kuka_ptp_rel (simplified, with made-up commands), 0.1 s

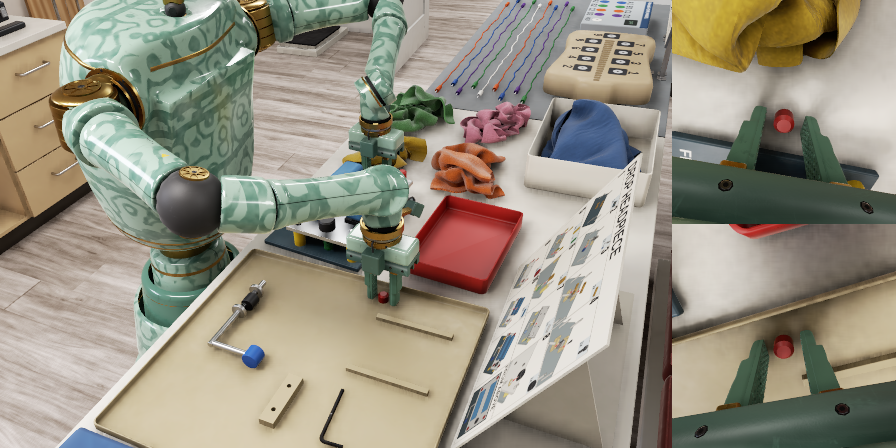R joints 99 28 -102 84 -119 91 -56, 561 -143 18, 0 0 -100, 100 -6 0, 31. L joints 108 50 -117 126 -124 83 -40, 400 210 15, -1 1 -100, 100 -6 -1, 34. Torso joints 242. Base. Camera 881 -894 737, -39 72 -57, 90 44 -6

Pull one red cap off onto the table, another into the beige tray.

R: GRIP(33.9)
